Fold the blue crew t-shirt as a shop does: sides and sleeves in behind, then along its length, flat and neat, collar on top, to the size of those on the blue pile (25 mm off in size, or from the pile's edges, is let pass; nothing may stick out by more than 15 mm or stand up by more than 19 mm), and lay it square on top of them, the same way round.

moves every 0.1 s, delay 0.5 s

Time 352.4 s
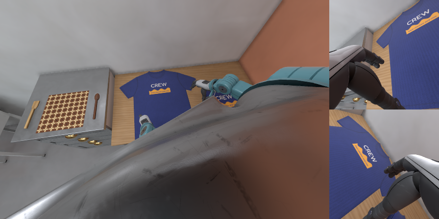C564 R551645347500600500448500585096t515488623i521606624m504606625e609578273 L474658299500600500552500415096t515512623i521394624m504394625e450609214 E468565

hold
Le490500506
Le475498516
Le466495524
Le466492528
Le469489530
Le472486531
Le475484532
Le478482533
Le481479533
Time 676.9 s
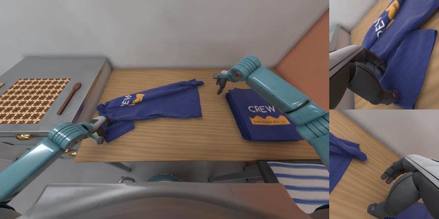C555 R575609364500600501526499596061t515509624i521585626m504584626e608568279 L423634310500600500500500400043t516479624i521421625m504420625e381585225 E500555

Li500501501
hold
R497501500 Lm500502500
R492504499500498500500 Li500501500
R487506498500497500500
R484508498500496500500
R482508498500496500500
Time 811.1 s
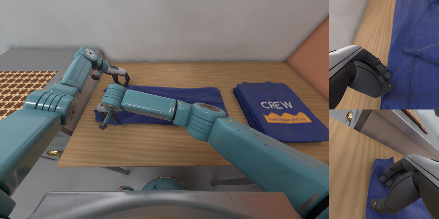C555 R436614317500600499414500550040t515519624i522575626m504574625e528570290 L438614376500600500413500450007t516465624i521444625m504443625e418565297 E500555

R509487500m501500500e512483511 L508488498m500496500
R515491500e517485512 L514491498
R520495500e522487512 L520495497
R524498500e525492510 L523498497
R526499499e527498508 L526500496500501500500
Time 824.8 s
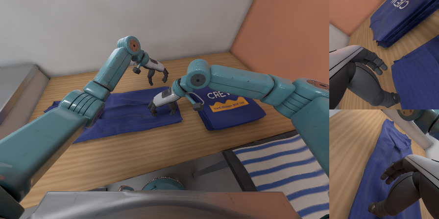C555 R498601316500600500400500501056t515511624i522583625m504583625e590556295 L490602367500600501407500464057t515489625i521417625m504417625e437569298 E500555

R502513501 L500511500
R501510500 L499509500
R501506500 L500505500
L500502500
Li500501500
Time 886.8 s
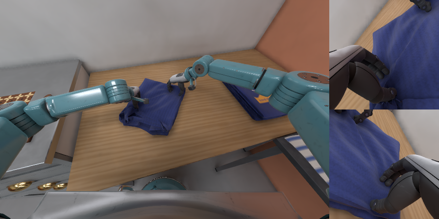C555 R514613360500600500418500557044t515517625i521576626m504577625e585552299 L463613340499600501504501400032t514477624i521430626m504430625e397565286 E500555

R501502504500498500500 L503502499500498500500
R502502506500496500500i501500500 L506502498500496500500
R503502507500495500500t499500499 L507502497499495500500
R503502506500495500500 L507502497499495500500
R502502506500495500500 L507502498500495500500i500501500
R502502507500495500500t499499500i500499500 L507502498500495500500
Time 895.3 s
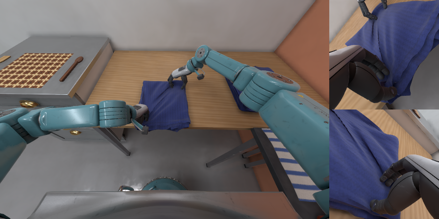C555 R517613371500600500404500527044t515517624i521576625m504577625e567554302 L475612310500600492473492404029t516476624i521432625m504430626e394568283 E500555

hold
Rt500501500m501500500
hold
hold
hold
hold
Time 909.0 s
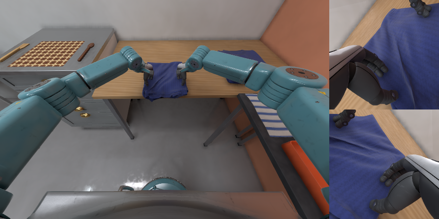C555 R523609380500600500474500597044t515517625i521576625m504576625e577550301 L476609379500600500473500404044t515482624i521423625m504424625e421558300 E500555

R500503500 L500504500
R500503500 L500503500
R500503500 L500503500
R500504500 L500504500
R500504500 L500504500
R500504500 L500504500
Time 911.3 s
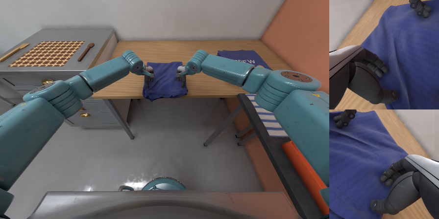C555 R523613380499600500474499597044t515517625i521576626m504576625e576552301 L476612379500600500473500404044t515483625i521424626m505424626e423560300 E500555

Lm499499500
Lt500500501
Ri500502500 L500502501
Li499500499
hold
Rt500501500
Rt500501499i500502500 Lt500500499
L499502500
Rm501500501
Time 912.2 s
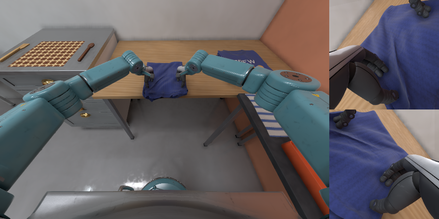C555 R523613380499600500474499597044t515517625i521576626m504576625e576552301 L476613379500600500473500404044t515483625i521424626m504424625e423560300 E500555

R500502500 Li501499501
Ri500502500
L500502500i501500501m501500500
R500502498 L500502498
R500502496m499500500 L500502497
R500502495 L500502496t500500501
R500502494499501499500t500499501m499500499 L500502495
R500502494i500499500m500499499 L499502494t500501501
R500502493 L499502493
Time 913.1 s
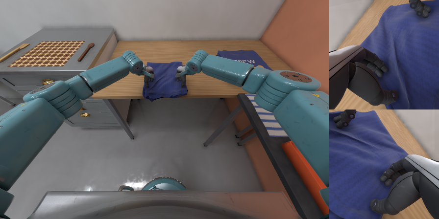C555 R523613380499600501474499597044t515518624i521577625m505576626e577553301 L476613379500600500473500404044t515483624i521424626m504424625e422560300 E500555

R500503493i500498500 L499502493t500502500
R500502492t500499500 L500502493500501500500m499500500
R500502492i500498500 L500503493i499501499m499500501
R500502491500501500500i500497500 L500503493t500502500
R500502491 L500502492t500503500
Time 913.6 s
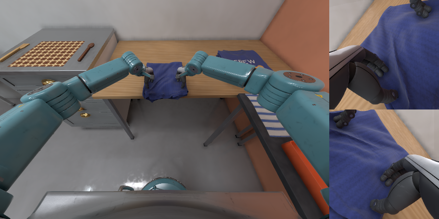C555 R523613377500600500475500597045t515518624i521578625m504577625e579552301 L476613377500600500473500404043t515481625i521423626m505423625e420561299 E500555

R500502491t500499500 L499502492i500501500m500501500
R500502492499500500500 L499502492499501500500
R500502492 L500502493
R500502492499501500500 L500502493
R500502492t500499500 L500502493i501501500
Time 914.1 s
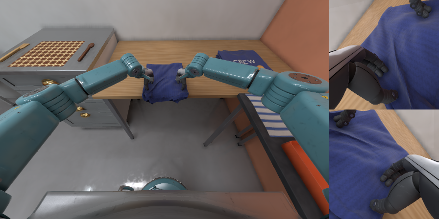C555 R523613373500600501476499597044t515518625i521577625m504576625e582553299 L476613373500600501472501404044t515482624i521423625m504423626e417562298 E500555

R500502492 L499502493
R500502492 L499502493m500500499
R500502493i501499500 L500502494500501500500
R500502493 L500502494t500501500
R500502494m500500501 L499502495m501500500
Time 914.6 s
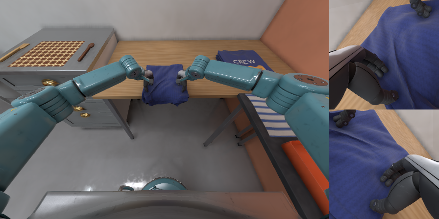C555 R523613369500600500477500597044t515517624i521576625m504576625e584553298 L476613370500600500471500404044t515483624i521424625m504424626e415562297 E500555

R500502495t501499500i500499500 L499502495i500500501
R499502495 L500502496499500500500
R499502496500501500500 L500502497
R500502498 Lm500499501
R500502499499500500500
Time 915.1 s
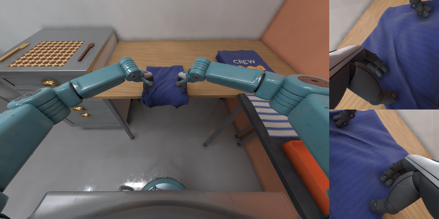C555 R523613366500600500477500597044t515517624i522576625m504576625e587553298 L476613367500600501471501404044t515483624i521424625m504424625e412563296 E500555

Rm500499499 Li500500499
Lm499500500
Rt499500500i499499500
Lt501501501
Rt499501500
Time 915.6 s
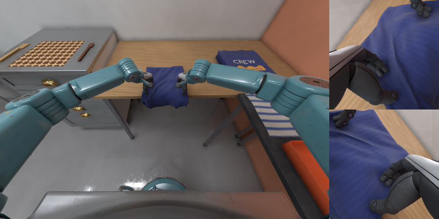C555 R523613365500600501478499598045t516516624i522576625m504577626e587554297 L476613365500600500471500404044t515483624i521424626m505423625e412563296 E500555

hold
Li499501500
hold
Lt500501499
Ri500499500
Rm500501500
hold
Li501500500m501500500
Ri501499500m500500501
Lt500500501
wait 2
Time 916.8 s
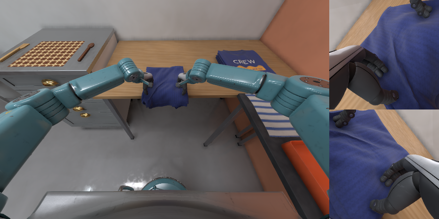C555 R523613364500600500478500598044t515517624i521576625m504576626e587554297 L476613365500600500471500404044t515483624i521424625m505424625e412563296 E500555

Li500501501
Lm500500501
Lt500500499 B500501500
B500503500
Rm500501500 Lm499500500 B500505500
Ri499500500m500501499 Lt499501500 B500506500
Rt501500500 Li500501499 B500508500
Li500500499 B500509500
Li500500499 B500509500
Ri501501500 B500509500
Rm500500501 Lm500499500 B500510500
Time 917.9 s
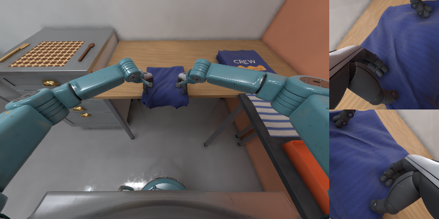C555 R523613365500600500478500598044t515517624i521576625m504576626e587554297 L476613365500600500470500404043t516482624i521424626m504424626e411563296 E500555

B500510500
B500510500
B500509500
Ri501502500 B500509500
Lm500499499 B500508500
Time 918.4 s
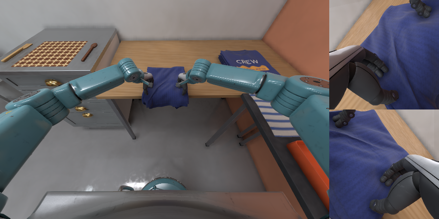C555 R523613364500600500478500598044t515517624i521576625m504577625e586554297 L476613365500600500470500404044t515483624i521424625m504424626e411563296 E500555

B500507500
Li499500501 B500505500
Ri500501501 Lm500500501 B500503500
Lt499500501 B500502500
B500503500
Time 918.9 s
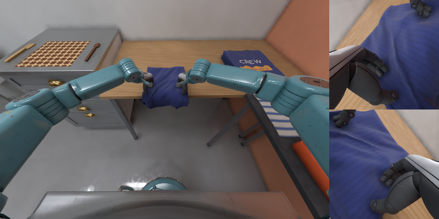C555 R523613364500600500478500598044t515517624i521576625m504576625e587554297 L476613365500600500470500404044t515483624i521424625m504424625e411563296 E500555

B500512500
B500526499
Ri501502500 B500535499
Rt500501500 Li501500499 B500532500
Lt499501499 B500518500
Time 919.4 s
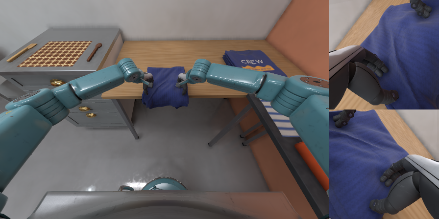C555 R523613364500600500478500598044t515517624i521576626m504576626e587554297 L476613365500600500470500404044t515483625i521424626m504423625e412563296 E500555

Rm500500499
Rt499500500
Li500499500
hold
Rt500499500 L500502500
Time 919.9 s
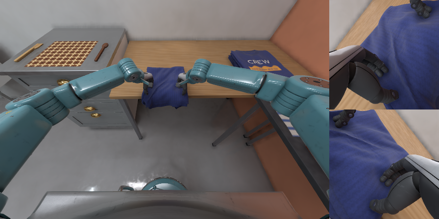C555 R524613364500600500478500598044t515517624i521576626m504577626e588554297 L477613365501600500470500404043t515482625i521424625m504423625e412563296 E500555

Ri499501500m500500501
Lt501500500i500499501m501500500
hold
hold
R500500500500500500500 L500500500
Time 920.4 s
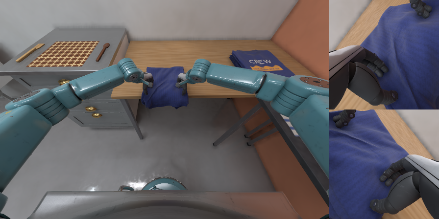C555 R523613364500600500478500598044t515518624i522577626m504577625e587554297 L476613365500600500471500404044t514483624i521424625m504424625e412563296 E500555

hold
L500501501m500499500
Rm499499500 Lt501500501
Ri499500500 Lm499499501
Ri500499500
Ri500499500
hold
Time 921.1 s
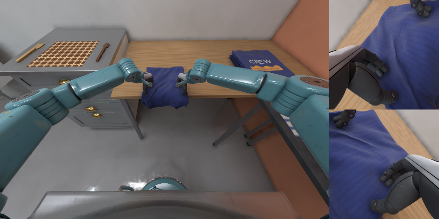C555 R523613364500600500478500598045t515517624i521577625m504577626e587554297 L476613365500600500471500404044t515483624i521424626m505424625e412563296 E500555

Rm501500499
Lm500499500
hold
Lt501500499i500500499
Ri501500500m500500501
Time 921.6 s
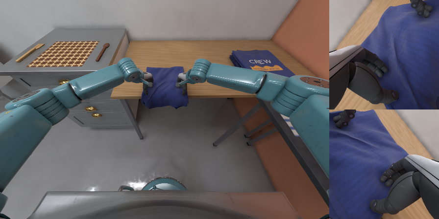C555 R523613364500600500478500598044t515517624i521576625m503576626e587554297 L476613365500600500471500404044t515483625i521424626m504424626e412563296 E500555

Lm500499500
Li500499500
L500501500
hold
R500500501 L500500500t500499500i500500501
R500496501500499500500i499500500 L500496500500499500500
R500492501500498500500 L500491500
R500489500500498500500 L500489499500498500500
R500488499500498500500 L499489498500498500500t500500501
R500489498502499500500 L499489497502498500500m500501500
R500490497503500501500 L499490496504499499500
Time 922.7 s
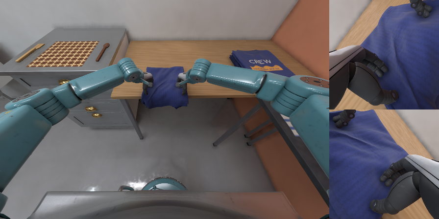C555 R523612364500600500478500597044t515517624i521576625m504576626e587553297 L476612365500600500471500404044t516482624i521423626m504423625e412563295 E500555

R500491494505500501500 L499491494506499498500
R501492492507500501500 L499492492507499498500
R502493491508501502500 L499493491508499498500
R502493490509501503500 L499493490508499498500
R501492489509501502500 L499492489509499498500
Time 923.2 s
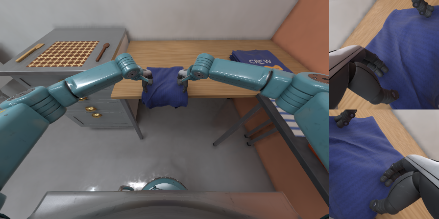C555 R523606364499600503475497597044t515517624i521576625m504576626e590551297 L476606364501600503474503403044t516482625i521424626m504424625e410561295 E500555

R501492489509501502500 L499492489509499498500
R501492489510501502500e510503493 L499491489510499498500
R502492489510501503500 L498492489510499498500
R502492489510502503500 L498492488510499497500
R501493488510502502500 L498492488510498497500e490505490
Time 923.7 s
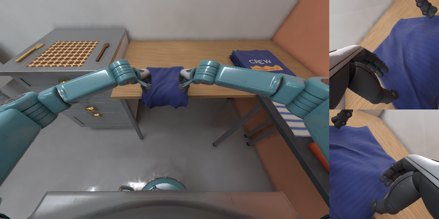C555 R524602359496598518477482596044t515517624i521576625m504576626e596553293 L475602360504598518476518405043t516482625i521424626m504424625e403564291 E500555

R501493487511501502500 L498493488511498498500e491505490
R501494487511501502500 L499495487511499498500
R502496487512501502500 L499496487511499498500
R501497487512501502500 L499497487512499498500
R501498487512502502500 L499498487512499498500
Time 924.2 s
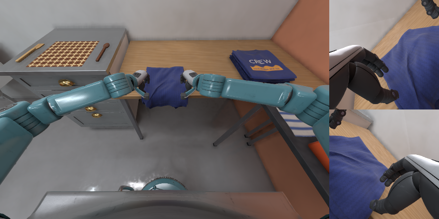C555 R524597354493593536481463591044t515517624i521576625m504576626e602556288 L474597354508593536480537409043t516482625i521424626m504424625e398567286 E500555

R501498487512502502500 L499498486512498498500
R501498486512501502500 L499498486512498498500
R501498486512501502500e502511493 L500498486512499498500
R501498486512502502500e501511493 L499498486513499498500
R501498487513502502500e500512492 L499498487513498498500
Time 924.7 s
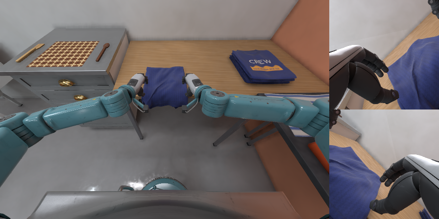C555 R525594348490583555484444581044t515517624i521576625m504576626e605562283 L474594348511583555484556419043t516482625i521424626m504424625e394573279 E500555

R501498487513501502500e499513492 L499498487513498498500
R501498487513501502500 L500498487512499498500
R501499488512502502500 L499499487512499498500e500508490
R500499488512502502500 L499499488513498498500e501508491
R500500489512501502500 L499500489513498498500
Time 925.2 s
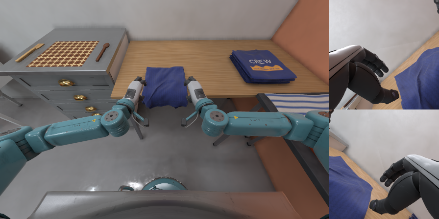C555 R525593341489568573489426567044t515517624i521576625m504576626e606569279 L473593341512568573489574433043t516482625i521424626m504424625e393580272 E500555

R500501490513501502500 L500502490512499498500
R500502491513501502500 L500502491512499499500
R500502491512502501500 L500502492512499499500
R500502492511502501500 L500502492512499499500
R500502492511501501500 L500501492512499499500
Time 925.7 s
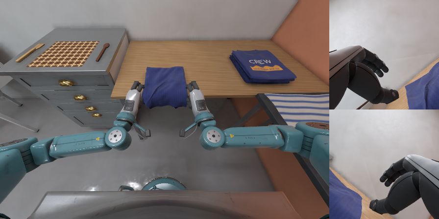C555 R526591335489549586493413549044t515517624i521576625m504576626e605575275 L473591335512549587493587452043t516482625i521424626m504424625e393585267 E500555

R500502492512501501500e493507500 L500502492511499499500
R500502493511501501500 L501502493511499498500
R500502494511501501500 L500502493511498498500
R500503494510501501500 L500502494510498499500
R500503495510501501500 L500503495510499499500e507503503
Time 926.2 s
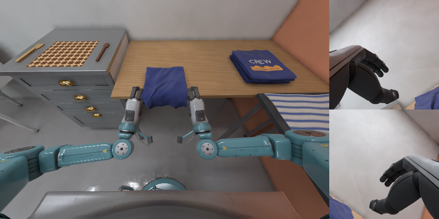C555 R526591331490529595497404529044t515517624i521576625m504576626e602581272 L473591331511528595496596472043t516482625i521424626m504424625e395589263 E500555

R500504496510501501500 L500504497510500499500
R500504498509500501500 L500504498509500499500
R500504498509500501500 L500505498509500499500
R500505499509500501500 L500505499508500499500
R500505499508500501500 L500505499508500500500
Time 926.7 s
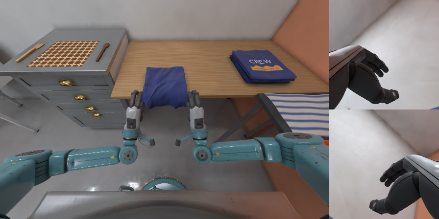C555 R526592327491509599499400509044t515517624i521576625m504576626e598585272 L473591328509509599499600491043t516482625i521424626m504424625e399592262 E500555

R500504499507500501500e493508495 L500504499508500500500
R500504499507500501500e494510493 L500504499507500499500
R500504499507500500500e493509494 L500504499507500499500
R500504499506500500500e494507496 L500504500506500500500
R500503499506500501500e494507496 L500503500506500500500
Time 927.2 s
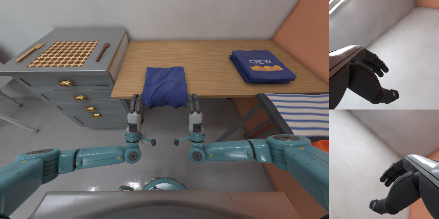C555 R526593326491492599501400492044t515517624i521576625m504576626e594588272 L473593327509493599501600507043t516482625i521424626m504424625e403594263 E500555

R499503499505500501500 L500503499505500499500
R500502500
hold
hold
hold
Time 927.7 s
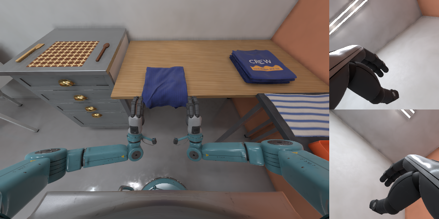C555 R526595326492480598502402480044t515517624i521576625m504576626e590592269 L473595326509480598502598520043t516482625i521424626m504424625e407596264 E500555

R500501500 L500501500
R500505501e500509493 L500505501e501507496
R500511501e501519489 L500511501e501516493
R500518501e502526489 L500518501e499524493
R500523500e502530491 L500523500e500528494
R500528500e500531492 L500528500e501529495
R500527500e500529494 L500527500e501528497
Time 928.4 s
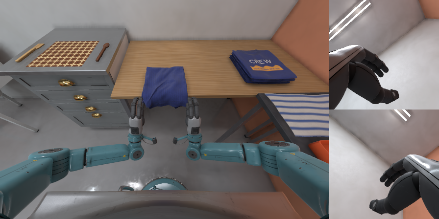C555 R526595326492478597502402478044t515517624i521576625m504576626e589594268 L473595326509478597502598522043t516482625i521424626m504424625e408597264 E500555

R500523500e501527497 L500524500499500500500e499526498
R500521500e503525498 L500521500e498525499
R500521500e503525498 L500520500e498524500
R500521500499500500500e502525499 L500520500e499524500
R500520500e502524499 L500521500e499524500
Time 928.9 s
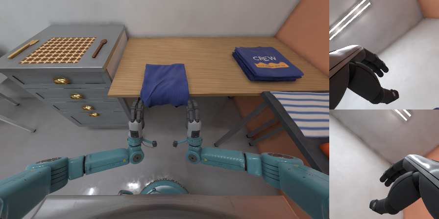C555 R526597321492478597502402478044t515517624i521576625m504576626e589600258 L473597322509478597502598522043t516482625i521424626m504424625e408601256 E500555

R500520500e502524499 L500520500e499524500
R500520500e501524499 L500520500e498524500
R500520500e501524499 L500520500e498523501
R500520500501500500500e501524499 L500520500e499523500
R500519500e501524499 L500519500501500500500e499523500
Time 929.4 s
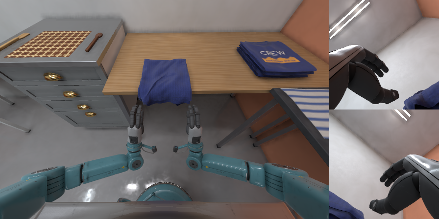C555 R526597315492479597502402479044t515517624i521576625m504576626e591601251 L473597316509479597502598521043t516482625i521424626m504424625e407602250 E500555

R500515500e503523498 L500515500e497523500
R500508499e504519498 L500509499501500500500e496518499
R500502499501500500500e502509498 L500502499
hold
hold
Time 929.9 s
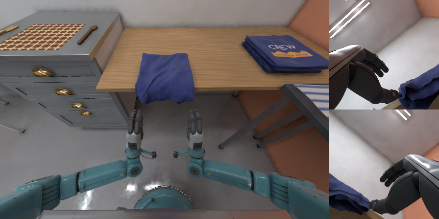C555 R526596309492478597502402478044t515517624i521576625m504576626e591602244 L473596309509479597502598521043t516482625i521424626m504424625e407603243 E500555

hold
hold
R500501502t500497500i500504500m500504500 L501501501501500500500t500503500i500497500m500497500
R500501503501500500500t500491500i500509500m500510500 L501501503502500500500t500509500i500492500m500491500
R500501504503500500500t500486500i500514500m500514500 L501501504502501500500t500514500i500487500m500486500
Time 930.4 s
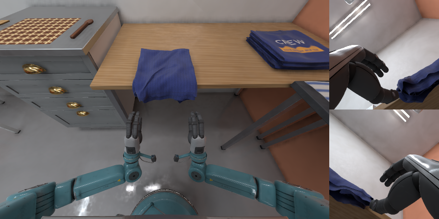C555 R526593305492477597502403477044t515517624i521576625m504576626e592601240 L472593306509478597502597522043t516482625i521424626m504424625e406602240 E500555

R500501504503499500500t500483500i500516500m500516500 L501501505502501500500t500517500i500484500m500484500
R499501505503499500500t500483500i500517500m500517500 L501501505503500500500t500518500i500483500m500483500
R499501505503499500500t500484498i500512499m500516499 L502500505503500499500t500516498i500485499m500484500
R499500506503500501500i500509498 L502501505503501499500t500511498i500491498
R500500506503500501500 L502501506503501500500
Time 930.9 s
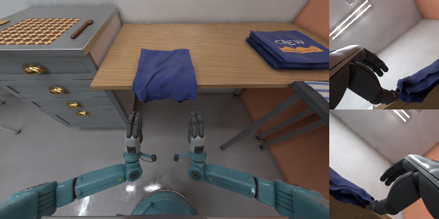C555 R526593306492476597502403476056t515512625i521583625m504583626e591601241 L473593306509476597502597524055t515488625i521418626m504418625e406602241 E500555

R500501506503499500500m500501500 L502501506504501500500
R500501507504499500500 L502500507504501500500
R499501507504499500500 L503501507504501500500
R499501507504499501500 L503501507504500499500
R500501507504499501500 L502501507504500499500
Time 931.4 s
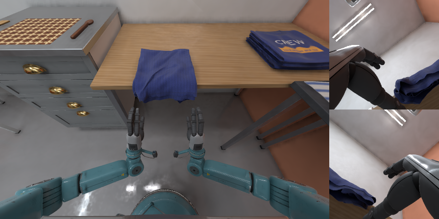C555 R525593309491470595503404471096t515489623i521602625m504606625e589602244 L474593309510471595503596529096t515512623i521395625m504395626e409603244 E500555

R500500508504500500500 L502500507504501500500
R499500508504500500500 L502500507504501500500
R499500508504499501500 L502500508504501499500
R498500507505499501500 L502500508505501499500
R498500507505500500500 L502499508505500500500
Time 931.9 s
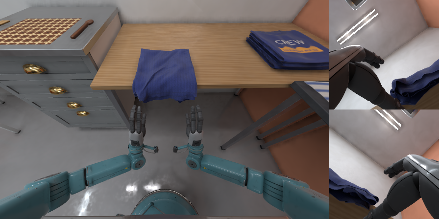C555 R525593312489464593504407464096t515488623i521604625m504606625e586602248 L475593313511463592504593536096t515513623i521394624m504394626e413603248 E500555

R498499508505500500500 L502499507505500500500
R499499508504500501500 L502499507504500499500
R499499507504499501500 L501499508504501499500
R498499507504499501500 L502499508504501499500
R498499507505500500500 L501499507505500499500
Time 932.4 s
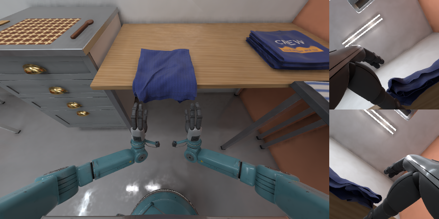C555 R524593316489456589505410456096t515488623i521604625m504606625e582602252 L476593316512455589506589544096t515513623i521394624m504394626e418603253 E500555

R498499507504500500500 L502498507505500499500
R499497507503500501500 L501498507503500500500
R499497507502500501500 L501497507502500500500
R499496506 L500496506
R500496506501500500500 L501496506
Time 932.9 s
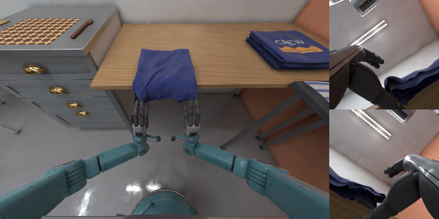C555 R524592320489448585507414449096t515488623i521604625m504606625e577601257 L477592320512448585507585551096t515513623i521394624m504394626e423602257 E500555

R500495506 L500496506501500500500
R500495506 L500495506
R500495505 L500495505
R500496504 L501496504
R500496504501500500500 L501496504
